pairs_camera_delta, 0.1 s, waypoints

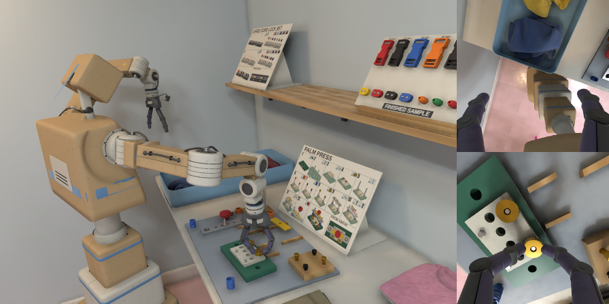R 99 325 1183, 10 95 30, 98 -4 -20, 21, tips 0 -18 145, 0 19 145. L -329 -113 1662, 10 95 30, 67 16 -73, 126, tips 0 75 146, 0 -74 147. Base. Camera 1497, -10 -95 -30

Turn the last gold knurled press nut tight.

R: position x=+0 y=-1 z=+0 rotation rx=+0.2 ry=+2.3 rz=+0.7 grip=-15 thumb thumb_x=+0 thumb_y=+17 thumb_z=-7 index index_x=+0 index_y=-25 index_z=-11 | L: position x=+0 y=+0 z=+0 rotation rx=+0.0 ry=+0.0 rz=-0.1 | base forward=+0 left=+1 turn_left=+0.0
